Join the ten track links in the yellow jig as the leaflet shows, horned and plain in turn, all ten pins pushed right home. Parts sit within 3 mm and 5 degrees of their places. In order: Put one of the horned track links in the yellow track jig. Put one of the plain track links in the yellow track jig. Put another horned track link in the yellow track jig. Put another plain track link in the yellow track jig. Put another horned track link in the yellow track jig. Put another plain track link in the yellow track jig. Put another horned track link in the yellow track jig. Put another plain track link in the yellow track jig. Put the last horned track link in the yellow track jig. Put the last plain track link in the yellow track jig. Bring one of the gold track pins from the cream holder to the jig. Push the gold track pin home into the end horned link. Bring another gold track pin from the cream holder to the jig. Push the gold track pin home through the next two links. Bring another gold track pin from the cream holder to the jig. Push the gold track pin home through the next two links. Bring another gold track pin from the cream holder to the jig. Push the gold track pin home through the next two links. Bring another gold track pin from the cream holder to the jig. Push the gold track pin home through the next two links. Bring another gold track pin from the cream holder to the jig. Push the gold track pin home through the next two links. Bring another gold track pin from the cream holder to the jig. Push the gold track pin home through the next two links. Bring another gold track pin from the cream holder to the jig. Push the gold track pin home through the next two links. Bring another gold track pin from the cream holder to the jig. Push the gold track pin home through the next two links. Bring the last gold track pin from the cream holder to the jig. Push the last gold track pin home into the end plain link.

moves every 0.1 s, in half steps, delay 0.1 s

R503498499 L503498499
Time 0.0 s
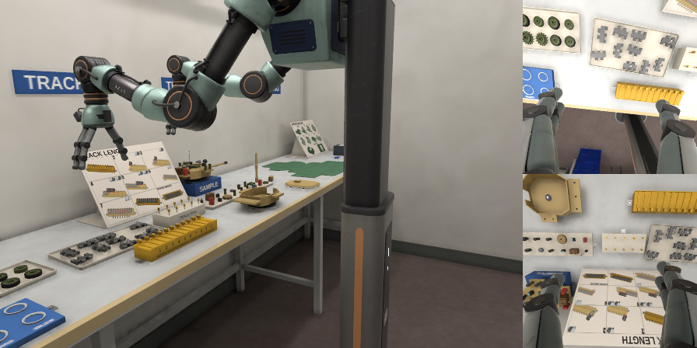C512 R426528603501600500455500411126t500425646i512574647m488574647e498491576 L392540497500600500545500589126t500575645i512426647m488426647e461506465

B500501497
B500503489
B500505478
B500508467
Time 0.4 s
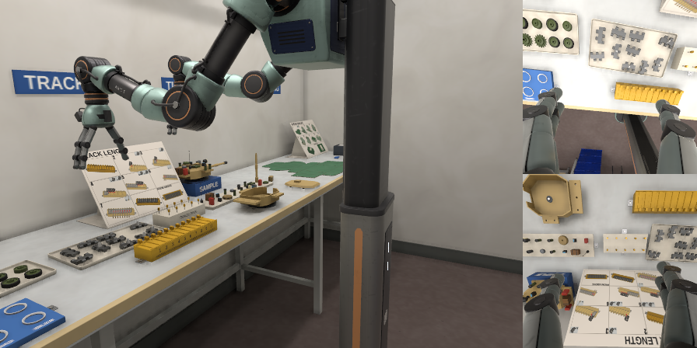C512 R428528606501600500452500412126t500425646i512574647m488574647e499491577 L391540501500600500548500588126t500575645i512426647m488426647e459506467

B499511457
B499514448
B500516439
B500517432
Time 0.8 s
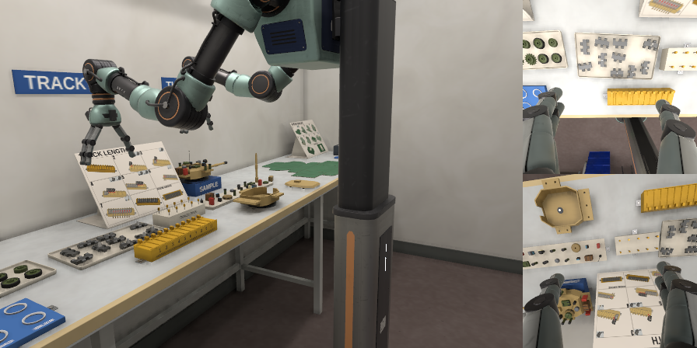C512 R444528619501600500438500422126t500425646i512574647m488574647e508491578 L390540522500600500562500579126t500575645i512426647m488426647e452506475

B500518426
B500520420
B500521418
B500521418
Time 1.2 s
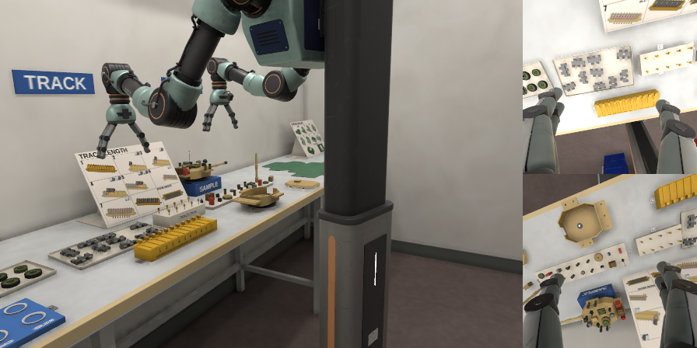C512 R465528631501600499423500436126t500425646i512574647m488574647e521491578 L393540547500600500576500565126t500575645i512426647m488426647e443506491

B500520418
R504498498 B500520419
B500519424
B500519427
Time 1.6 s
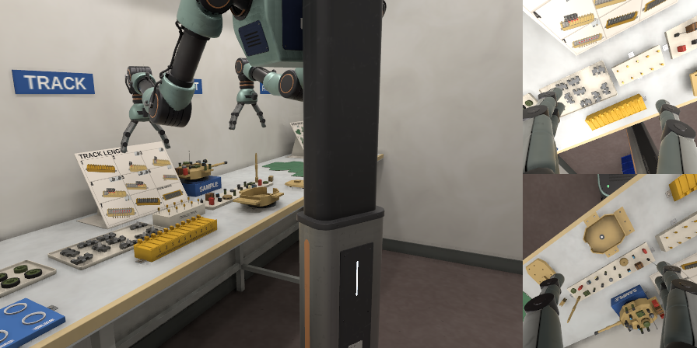C512 R492528639500600499411500455126t500425646i512574647m488574647e534491575 L402540574500600500589500545126t500575645i512426647m488426647e438506508

B500517433
B500515441
B500512451
B500510460
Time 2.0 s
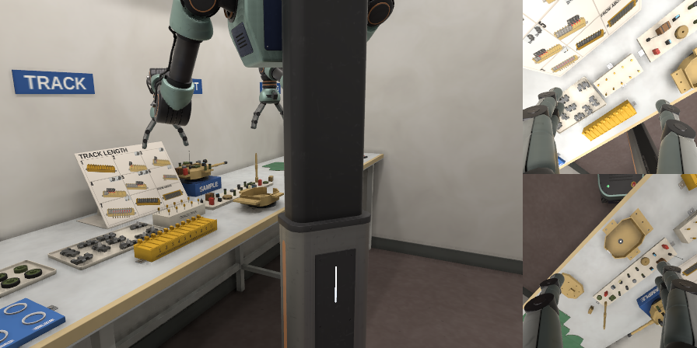C512 R513528641500600499404500471126t500425646i512574647m488574647e543491571 L413540593500600500596500529126t500575645i512426647m488426647e437506521

B500507471
B500504482
hold
hold
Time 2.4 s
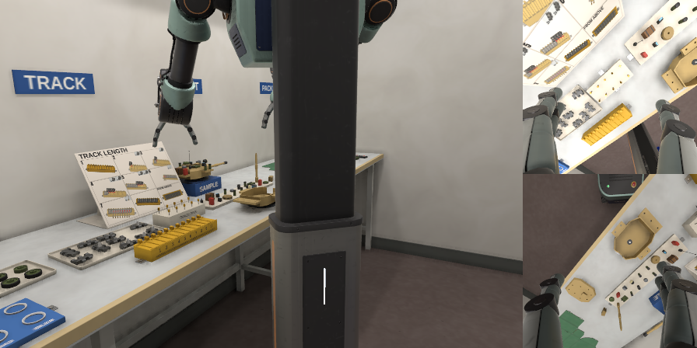C512 R520528641500600499403500477126t500425646i512574647m488574647e546491569 L418540599500600500597500523126t500575645i512426647m488426647e437506526

hold
hold
L498514480500508500500t500495500i500505500m500505500
L492536461500518500500t500488500i500512500m500512500
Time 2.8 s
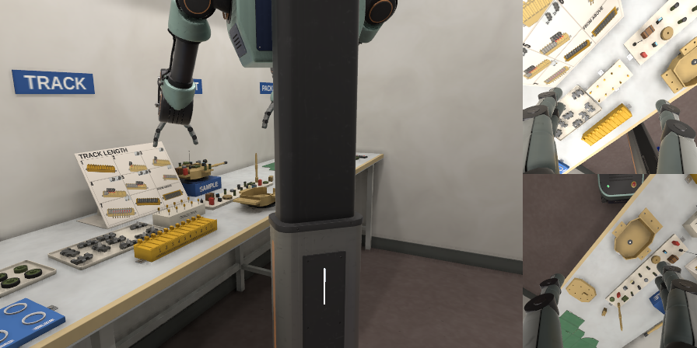C512 R520528641500600499403500477126t500425646i512574647m488574647e546491569 L417542596500600499598500519126t500572646i512429647m488429647e437507524

L486560436500530500500t500488500i500512500m500512500
L482576418500538500500t500490500i500511500m500511500
L480588406500542500500t500493500i500511500m500511500
L479590405503544499500t500494500i500511500m500511500
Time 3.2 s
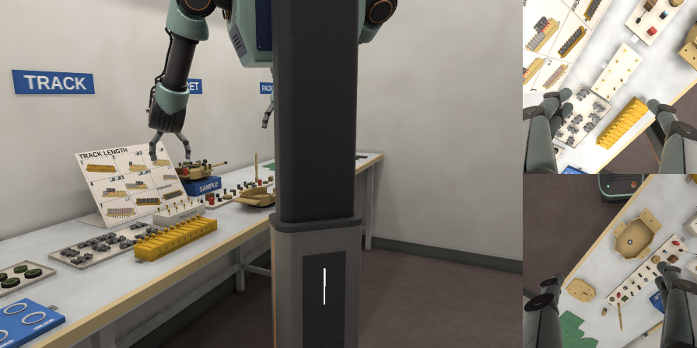C512 R520528641500600499403500477126t500425646i512574647m488574647e546491569 L414556583500600499600500496102t500560646i512442647m488442647e433512507

L479592405503544499500t500495500i500511500m500511500
L479588407500544500500t500494500i500511500m500511500
L479590407500544500500t500493500i500511500m500511500
L482588411500542500500t500492500i500504500m500504500
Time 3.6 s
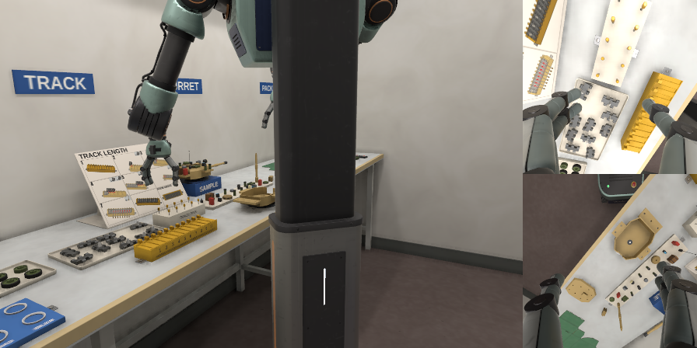C512 R520528641500600499403500477126t500425646i512574647m488574647e546491569 L409575563500600500594500465081t500553646i512455647m488455647e428512486

L482592416500540500500t500491500i500505500m500505500
L485590427500534500500t500491500i500504500m500504500
L491576451502522501500t500500499i500501500m500501500
L499554478502510501500t500497499i500506499m500506499
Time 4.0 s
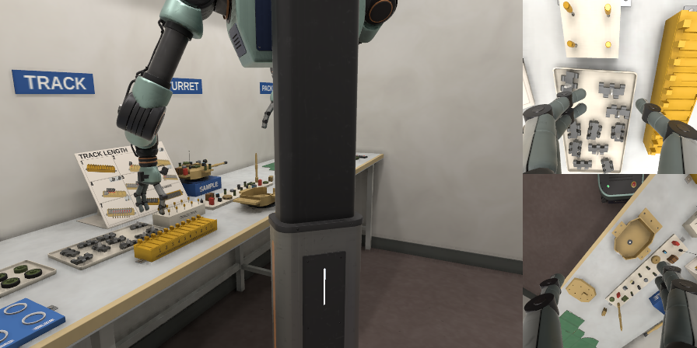C512 R520528641500600499403500477126t500425646i512574647m488574647e546491569 L405594548500600500583500443068t500544646i512460647m488460647e429511476

L501528494i500501500m500501500
L503508499t500495500
Lt500494500i500503500m500503500
Lt500489499i500508499m500508499
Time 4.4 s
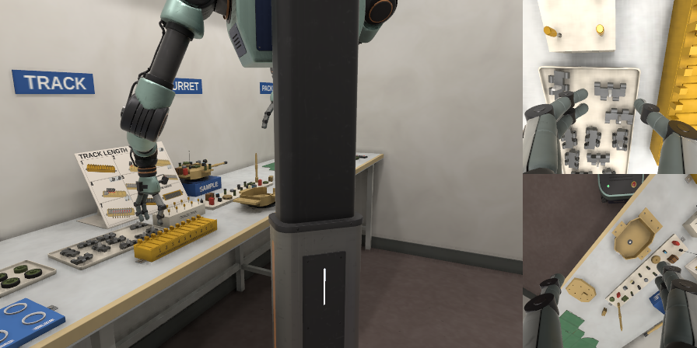C512 R520528641500600499403500477126t500425646i512574647m488574647e546491569 L405598548500600500582500442061t500540645i512462647m488462647e430511477

Lt500499500i500499500m500499500
hold
hold
hold
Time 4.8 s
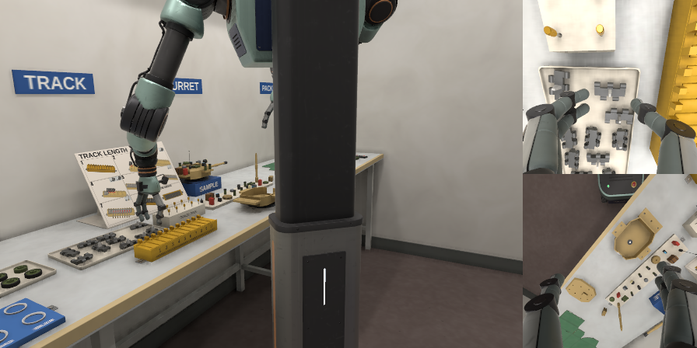C512 R520528641500600499403500477126t500425646i512574647m488574647e546491569 L405598548500600500582500442062t500540645i512461647m488461647e430511477

hold
hold
L504496498
hold
hold
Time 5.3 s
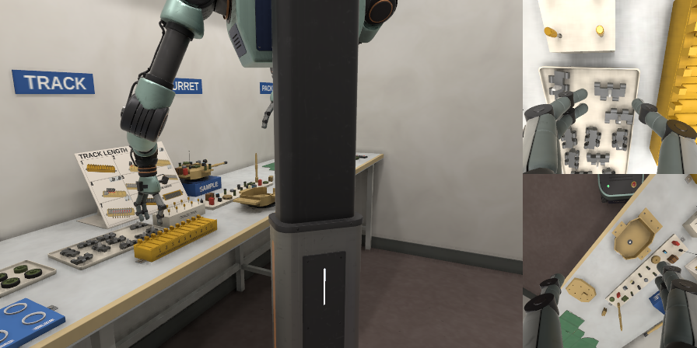C512 R520528641500600499403500477126t500425646i512574647m488574647e546491569 L406598548500600500582500442062t500540645i512461647m488461647e430511477

L501496498
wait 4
L503498499
hold
hold
L503512499
L503526499
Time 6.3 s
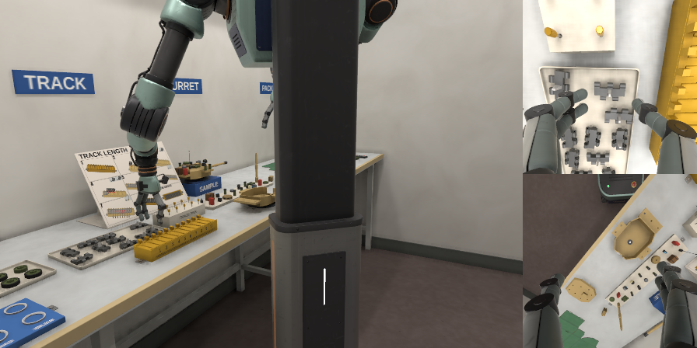C512 R520528641500600499403500477126t500425646i512574647m488574647e546491569 L406599548500600500582500442062t500540645i512461647m488461647e430512477

L502534501
L501534498
L501528498
L503520499
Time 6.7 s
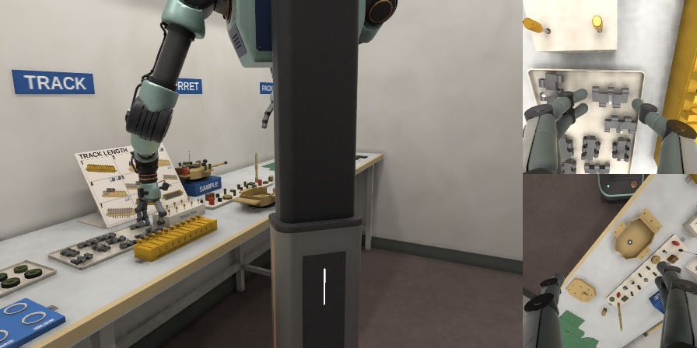C512 R520528641500600499403500477126t500425646i512574647m488574647e546491569 L405605548500600500582500442062t500540645i512461647m488461647e432513481

L503510499
L501502498
hold
hold
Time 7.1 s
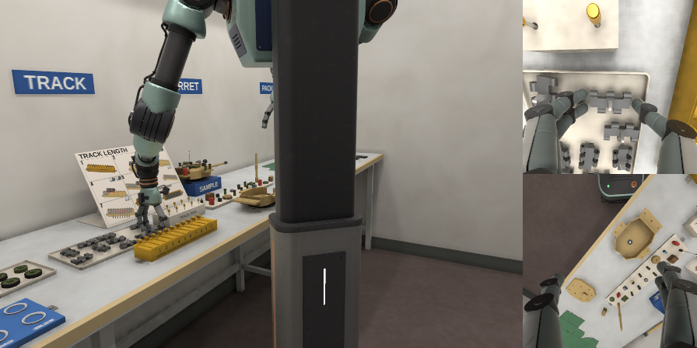C512 R520528641500600499403500477126t500425646i512574647m488574647e546491569 L405607548500600500582500442062t500540645i512461647m488461647e433513482

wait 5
L500500496t500492500i500508500m500508500
Lt500499500i500501500m500501500
Lt500495500i500504500m500504500
Lt500491499i500507499m500508499
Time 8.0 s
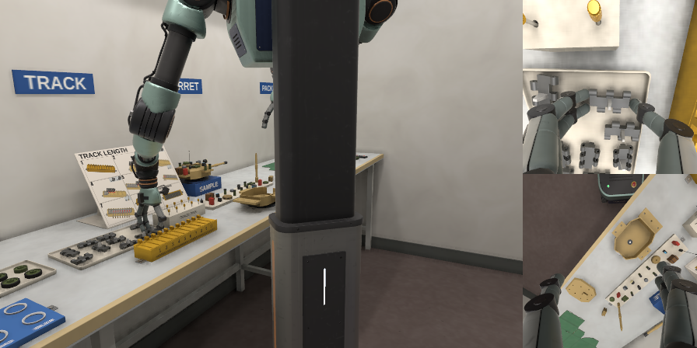C512 R520528641500600499403500477126t500425646i512574647m488574647e546491569 L405607548500600501582500442056t500537645i512464647m488464647e433513482

Lt500488498i500510499m500510499
hold
Lt500489498i500513498m500506499
Lt500489498i500515498m500502500
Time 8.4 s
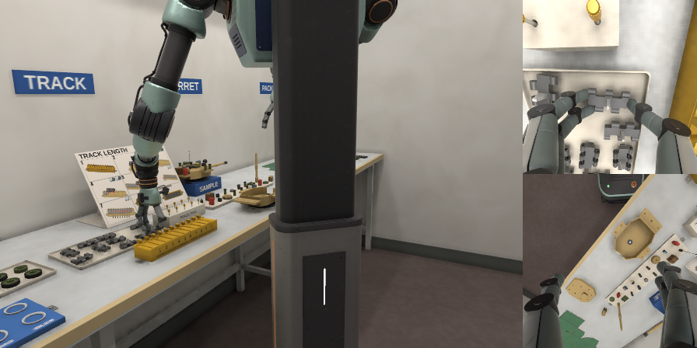C512 R520528641500600499403500477126t500425646i512574647m488574647e546491569 L405607548500600501582500442047t500532645i512464647m488472646e433513482

hold
Li500513498
Lm500502500
L501496498
L501476498
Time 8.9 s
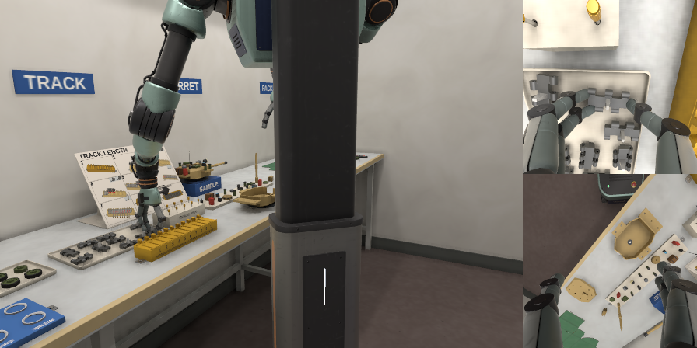C512 R520528641500600499403500477126t500425646i512574647m488574647e546491569 L405607548500600500582500443047t500532645i512464647m488472646e433513481

L502450497500504500500i500516498
L505424487500524500500
L509416475500546500500
L513438461500574500500
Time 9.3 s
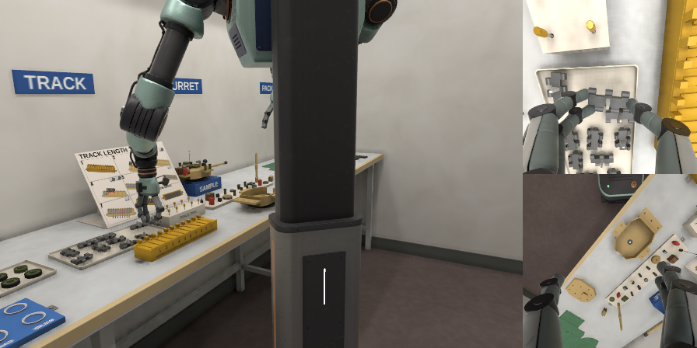C512 R520528641500600499403500477126t500425646i512574647m488574647e546491569 L406592545500600501567501426046t500532645i512464647m488472646e428510473

L516466449498596499500
L520488442498608499500
L519496444501608498500
L519498444501610498500
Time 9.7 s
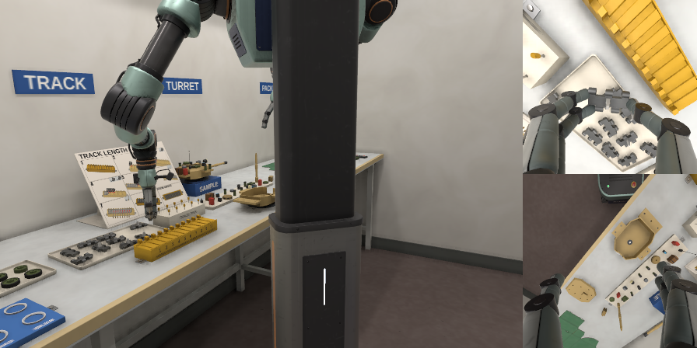C512 R520528641500600499403500477126t500425646i512574647m488574647e546491569 L409590534500600500507500400046t500532645i512464647m488472646e425504461

L519496444500610500500
L519498444500608500500
L518498441499608497500
L517498443499608497500
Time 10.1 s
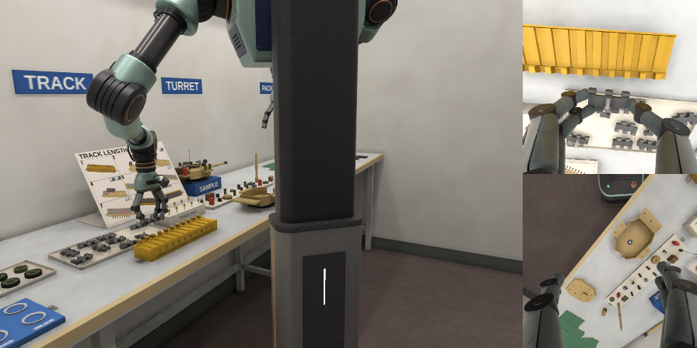C512 R520528641500600499403500477126t500425646i512574647m488574647e546491569 L413590521501600499427501432046t500532645i512464647m488472646e422497452

L519498444501610498500
L519498444501608498500
L519498444501608498500
L518500445503606499500
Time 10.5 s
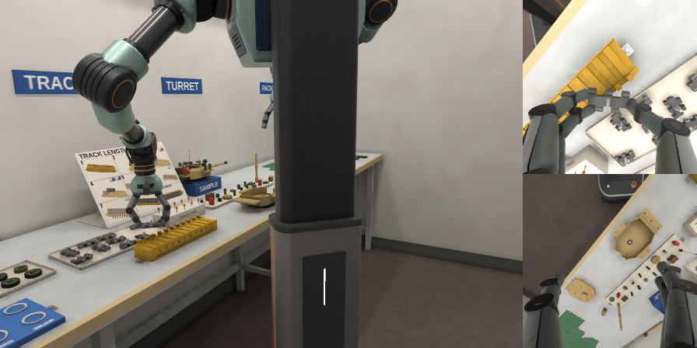C512 R520528641500600499403500477126t500425646i512574647m488574647e546491569 L416590511502600499400502494046t500532645i512464647m488472646e420490444

L517506447503600499500
L512518463500568500500
L507528479500538500500
L505522496500514500500
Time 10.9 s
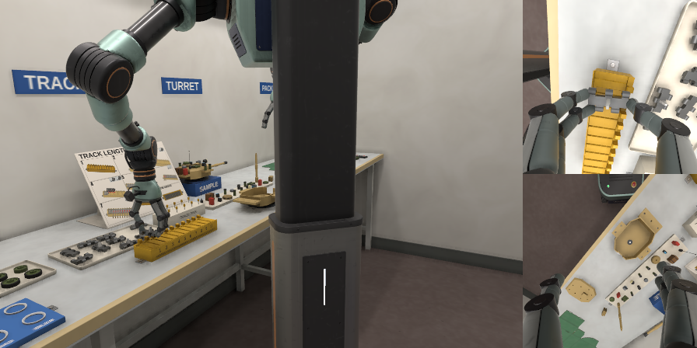C512 R520528641500600499403500477126t500425646i512574647m488574647e546491569 L418595503502600499411502545046t500532645i512464647m488472646e423488440

hold
hold
hold
hold
hold
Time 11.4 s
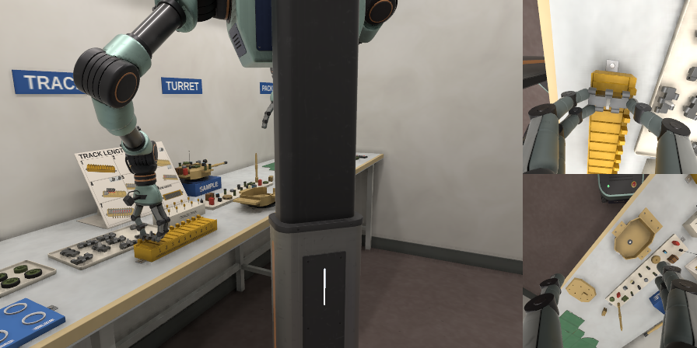C512 R520528641500600499403500477126t500425646i512574647m488574647e546491569 L418595503502600499411502546046t500532645i512464647m488472646e424490440

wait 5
L501500498499502502500
L501502498496502502500
L503506499
L503508499
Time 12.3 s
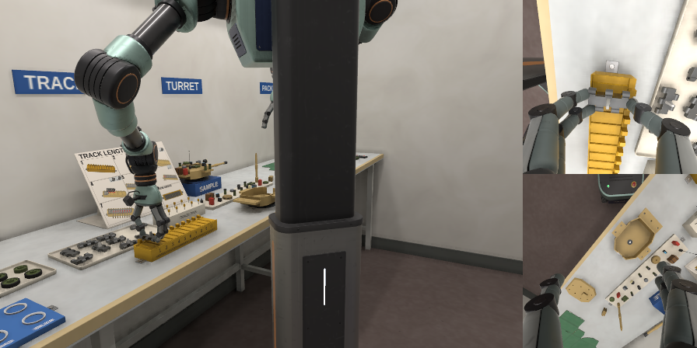C512 R520528641500600499403500477126t500425646i512574647m488574647e546491569 L418596503501600497412502547046t500532645i512464647m488472646e426491441

L504508498
L502508497
L501506498
L500504500
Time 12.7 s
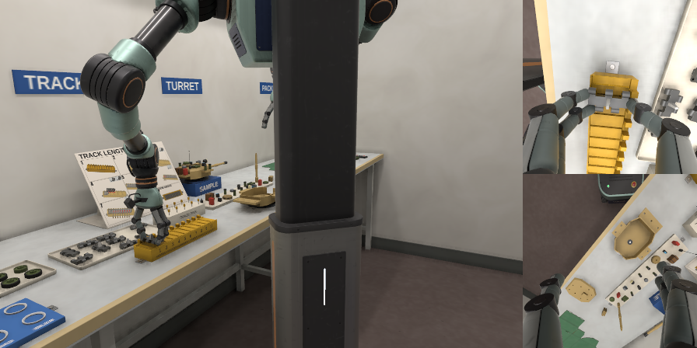C512 R520528641500600499403500477126t500425646i512574647m488574647e546491569 L418598503501600497412502547046t500532645i512464647m488472646e427493441

L500502500
hold
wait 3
Lt500495499i500508499m500501500
Lt500501500i500501500m500501500
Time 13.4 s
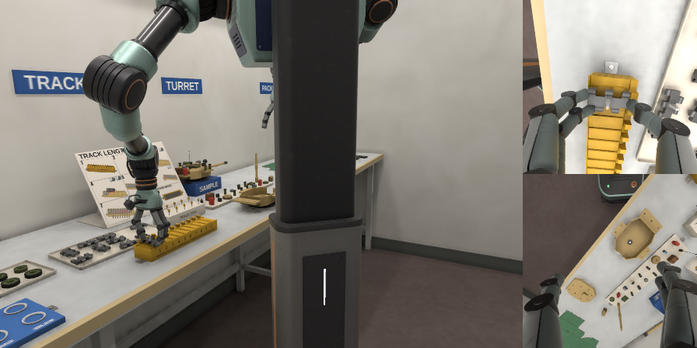C512 R520528641500600499403500477126t500425646i512574647m488574647e546491569 L418599503501600497412502547047t500532645i512464647m488472646e428493442

Lt500502500i500499500m500498500
Lt500503500i500497500m500497500
Lt500504500i500496500m500495500
Lt500507500i500494499m500490500
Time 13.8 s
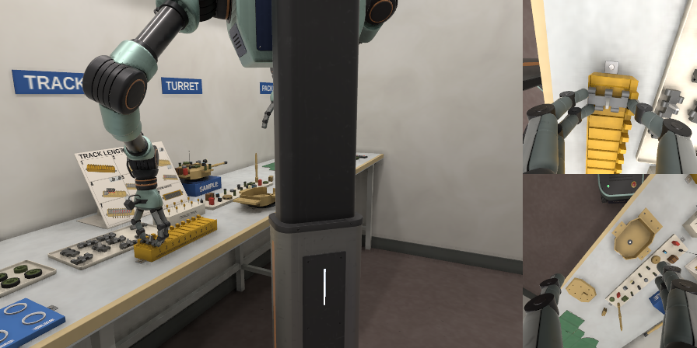C512 R520528641500600499403500477126t500425646i512574647m488574647e546491569 L418599503501600497412502547053t500535645i512461647m488469646e428493442

Lt500508500i500497499
Lt500508500i500501499
hold
Lt500502500
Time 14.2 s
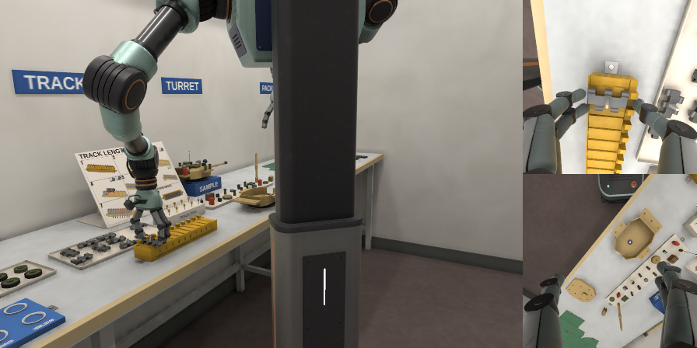C512 R520528641500600499403500477126t500425646i512574647m488574647e546491569 L418599503501600497412502547065t500542645i512459646m488461646e428493442

L501486498500498500500t500499500
L501464498t500498500
L485454498500476500500
L461458500501440503500
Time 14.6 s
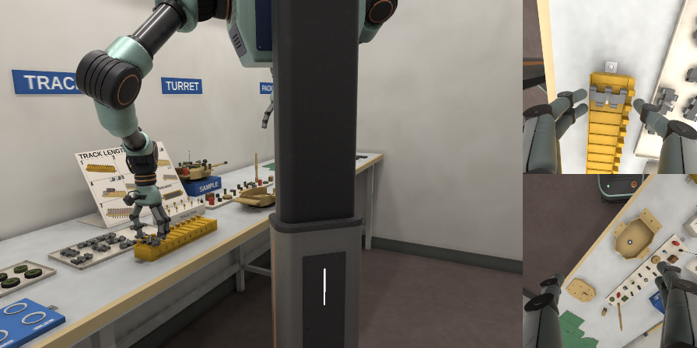C512 R520528641500600499403500477126t500425646i512574647m488574647e546491569 L417593503501600497409502541064t500541645i512460646m488461646e422488441

L439472502501412503500
L430486501501398503500
L427496499501394503500
L430498501501396503500
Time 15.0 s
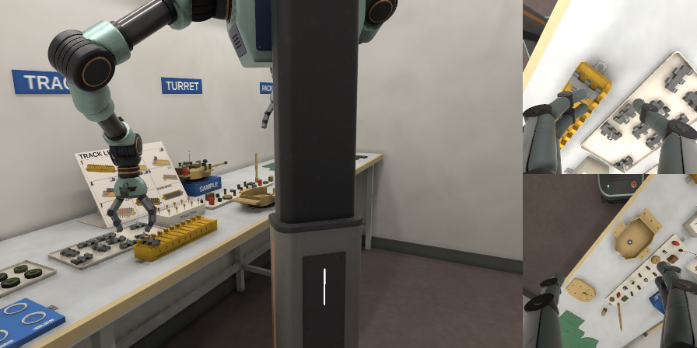C512 R520528641500600499403500477126t500425646i512574647m488574647e546491569 L402590504501600498404500474064t500541645i512460646m488461646e409479445

L431498500501398503500
L429500499501396503500
L428500500501394503500
L430500501501396503500
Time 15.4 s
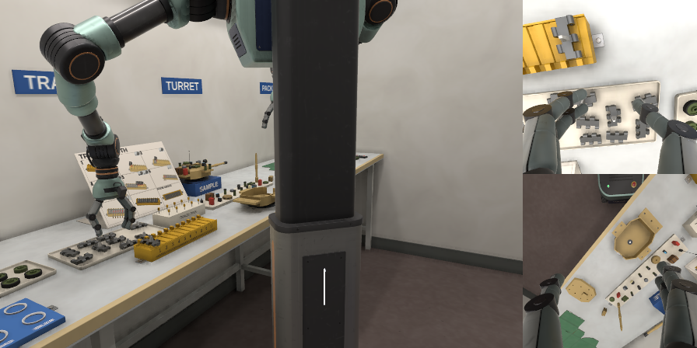C512 R520528641500600499403500477126t500425646i512574647m488574647e546491569 L387590504501600498447499415064t500541645i512460646m488461646e403476450

L428498500501396503500
L428498500501396503500
L431500500501398503500
L428500500501396503500
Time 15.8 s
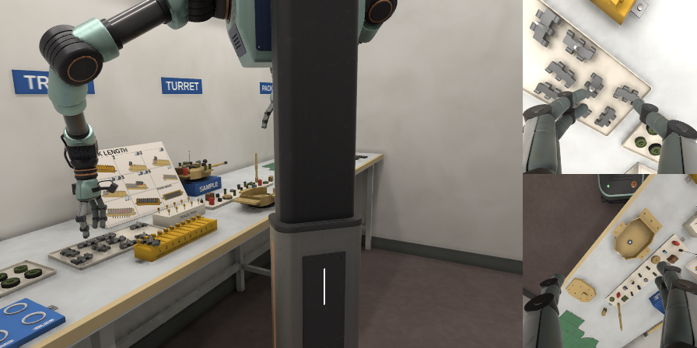C512 R520528641500600499403500477126t500425646i512574647m488574647e546491569 L370591505500600499528499404064t500541645i512460646m488461646e401477455

L429504499502396501500
L429512499502396501500
L444524500499418502500
L468534500499448502500
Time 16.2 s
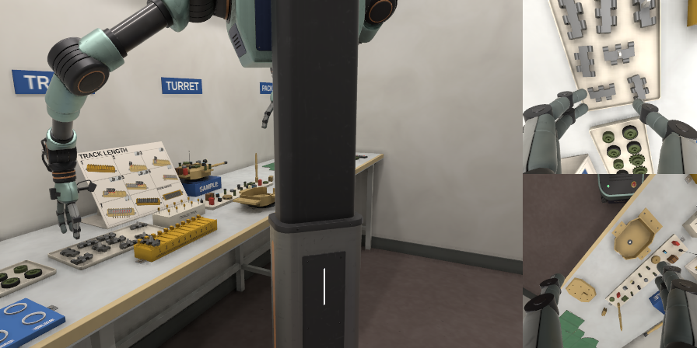C512 R520528641500600499403500477126t500425646i512574647m488574647e546491569 L357595505501600499581499442064t500541645i512460646m488461646e402485462

L489530498501478503500
L499514497
hold
L504498498500502500500
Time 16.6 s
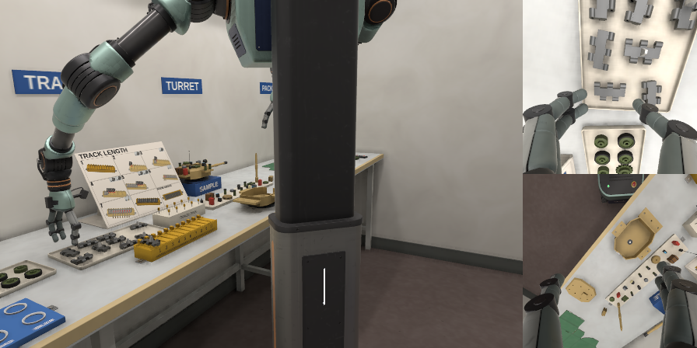C512 R520528641500600499403500477126t500425646i512574647m488574647e546491569 L356598505500600500584500446064t500541645i512460646m488461646e405489466

hold
hold
hold
hold
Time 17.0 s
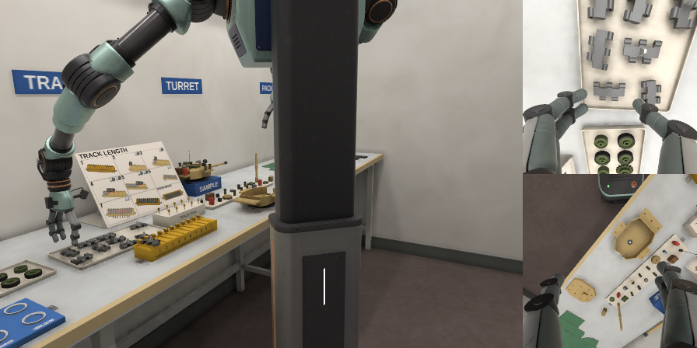C512 R520528641500600499403500477126t500425646i512574647m488574647e546491569 L356598505500600500584500445064t500541645i512460646m488461646e405490466

L503496499
L503496499
L503496499
L503496499
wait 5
L504512498
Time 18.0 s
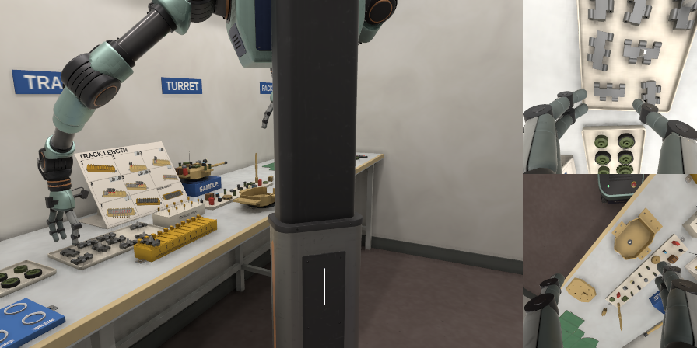C512 R520528641500600499403500477126t500425646i512574647m488574647e546491569 L356598505500600500584500445064t500541645i512460646m488461646e405489466

L504526498
L503532499
L501530498
L501526498
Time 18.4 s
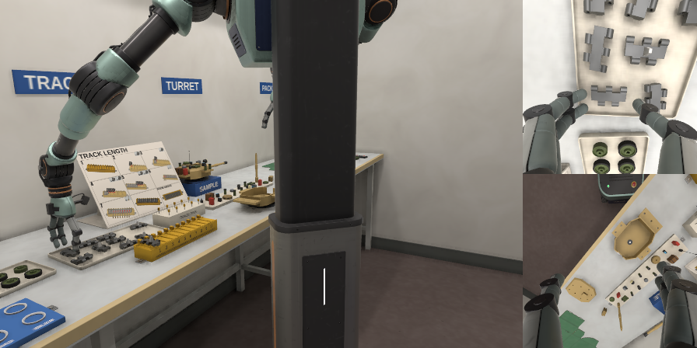C512 R520528641500600499403500477126t500425646i512574647m488574647e546491569 L356604505501600500584500445064t500541645i512460646m488461646e407495472

L503520499
L503510499
hold
hold
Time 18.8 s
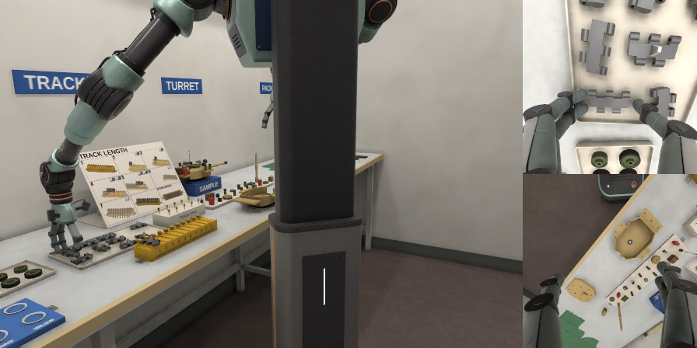C512 R520528641500600499403500477126t500425646i512574647m488574647e546491569 L356607505500600500584500445063t500541645i512460646m488461646e409497475

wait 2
Lt500492500i500508500m500508500
Lt500488500i500512500m500512500
Lt500488500i500512500
Lt500498500i500501500m500501500
